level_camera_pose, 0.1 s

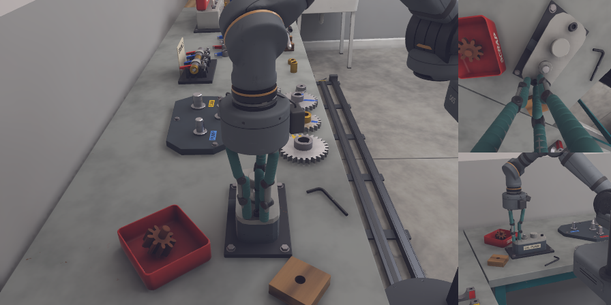R 23 441 514, 0 100 0, 33 0 95, 18. Camera 520, -3 54 84, 100 5 0
R506610378500600500533500595018

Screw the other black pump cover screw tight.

R506610378500600500542500591000
